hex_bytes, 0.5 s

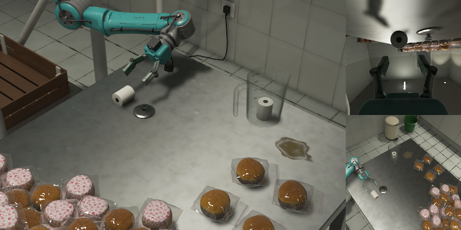R -116 1019 1450, -62 38 -69, 74 -3 -68, 72. Camera 1093, 0 63 78, 100 0 0

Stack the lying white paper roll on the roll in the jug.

80979B82A80F7BE7B43FB
